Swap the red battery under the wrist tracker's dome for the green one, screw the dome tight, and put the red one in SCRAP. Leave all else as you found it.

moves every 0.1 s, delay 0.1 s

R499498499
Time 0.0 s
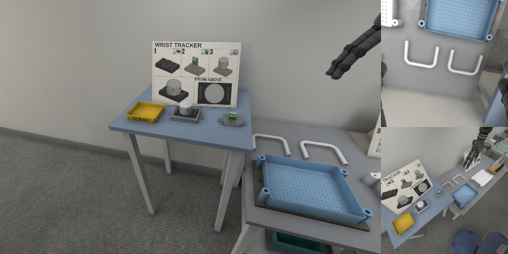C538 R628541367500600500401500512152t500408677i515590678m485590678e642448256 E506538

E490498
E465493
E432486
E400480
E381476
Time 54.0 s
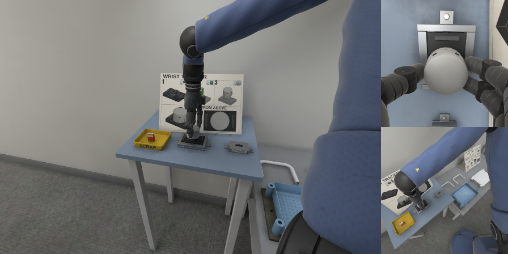C530 R503592409500600500529500596049t500464676i515536678m485535677e592463357 E463530

hold
hold
Rt500516496i500486497m500488498
R500499499t500515496
R500500499m500489498
R500501499
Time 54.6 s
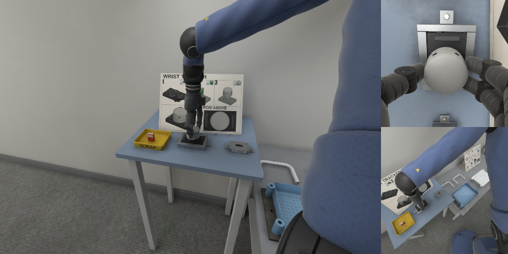C530 R503592409500600500529500596049t500464676i515536678m485535678e592463357 E463530

R500502499
R500502499
R500502499
R500502498t500514497i500487497
R500501498
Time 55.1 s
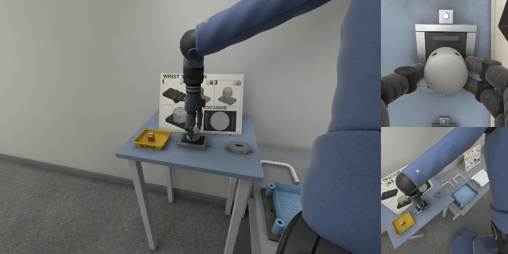C530 R503594409500600500529500596049t500464676i515536678m485535678e592463358 E463530

R500498499
hold
hold
hold
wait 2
R499499498500507500500
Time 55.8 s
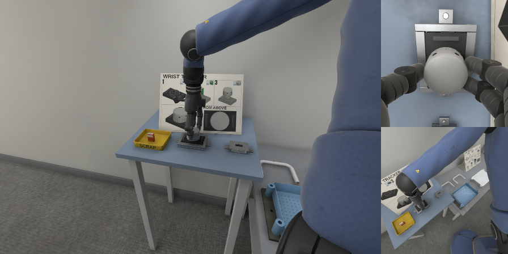C530 R503594409500600500529500596049t500464676i515536678m485535678e592463358 E463530

R499499498500517500500
R499499499500531500500
R499499499500542500500
R499499499500547500500
R499499499500548500500e508515510
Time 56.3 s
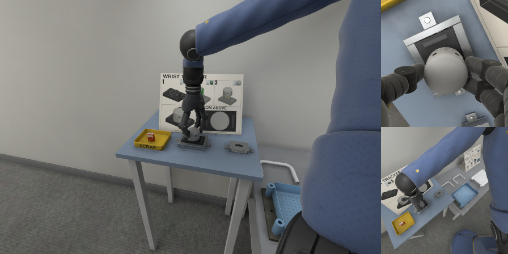C530 R502594409500600500578500563049t500464676i515536678m485535678e593466360 E463530

R499499499500548500500e511522514
R499499499500548500500
R500499499500547500500e506515509
R500499499501547499500
R500499500501548499500
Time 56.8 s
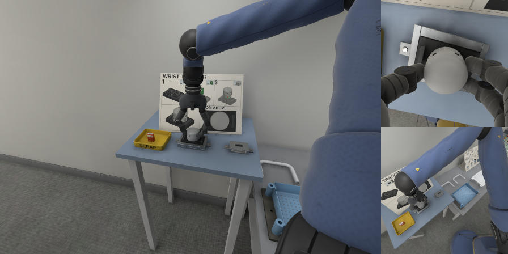C530 R502594409500600500598500479049t500464677i515536678m485535678e597474364 E463530

R500499500500548500500e505513508
R500499499500548500500
R500499499500548500500
R500499499500547500500e504511506
R500499499500547500500
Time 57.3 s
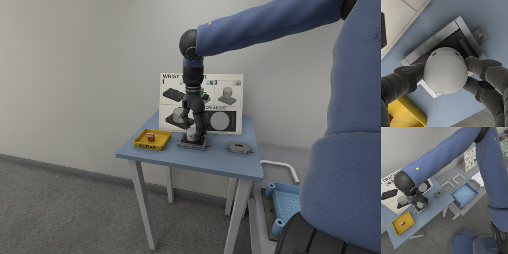C530 R502594410499600500544500410049t500464677i515536678m485535678e600479367 E463530

R500499499500547499500
R500499499500548499500e502510506
R500499499500548500500
R501499499500548500500
R501498498500548499500
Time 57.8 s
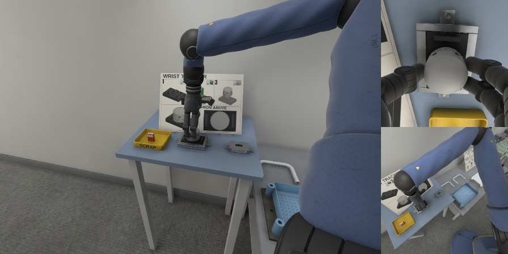C530 R503594410499600500458500409049t500464677i515536678m485535678e601483369 E463530

R500499498500547499500e503510506
R500499498500547500500
R500499498500548500500
R501499498500548500500
R500499498500548500500e503510505
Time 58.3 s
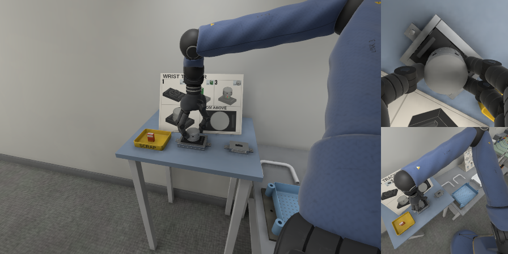C530 R503594409500600500403500476049t500464677i515536678m485535678e602486370 E463530

R500499498500547500500
R500499498500547500500e500502501
R500498498500546499500
R500498498500546500500
R499499498500546500500
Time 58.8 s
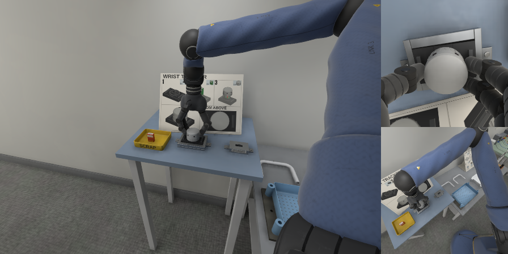C530 R503594409500600500419500559049t500464677i515536678m485535678e603487371 E463530

R500499498500546500500
R499499498500540500500e498493496
R499499498500531500500e493479489
R499498498500518500500
hold
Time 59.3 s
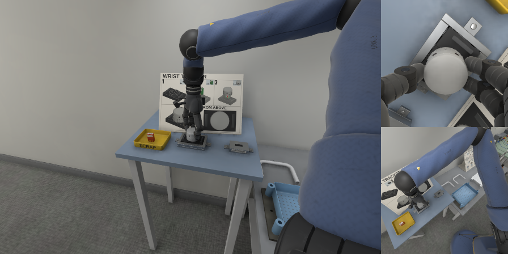C529 R503594409500600500470500595049t500464677i515536678m485535678e601481368 E463530

hold
hold
hold
R500499498501501500500t500510497i500491498m500493498
R500499499501502500500t500504499i500497499m500497499
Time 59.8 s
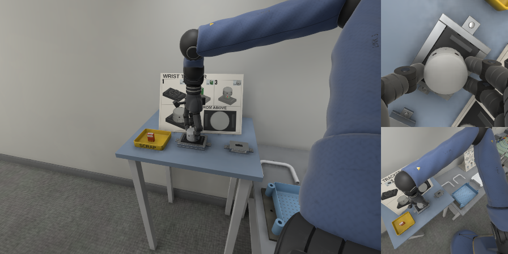C530 R503594409500600500471500596049t500463677i515536678m485535678e601482368 E463530

R500498499500500500500t500499500i500501500m500501500
R499498499500497500500t500498500i500502500m500502500
R499499499500487500500t500497500i500503500m500503500
R500499498500475500500t500496500i500504500m500504500e496492496
R501498499500464500500t500494500i500505500m500506500e494486493
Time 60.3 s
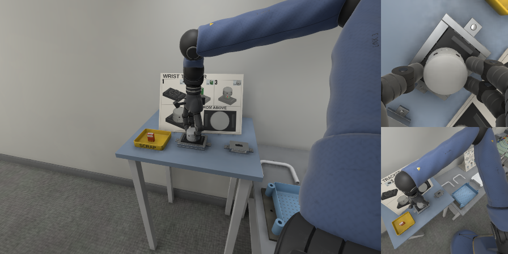C530 R503594409500600500454500589057t500459677i515539678m485539678e600480367 E463530

R501498499500456500500t500496500
R500498499500453500500m500503500
R500499499500453500500
R500498499500452500500
R500498499500452500500
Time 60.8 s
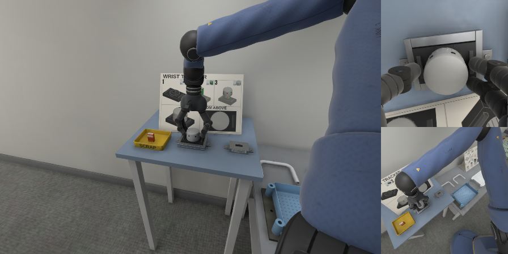C530 R503594409500600500403500523064t500456677i515542678m485543678e597474364 E463530

R500498499500453500500
R500498500500453500500
R500499500500453500500
R499499499500452500500
R499498499500451501500
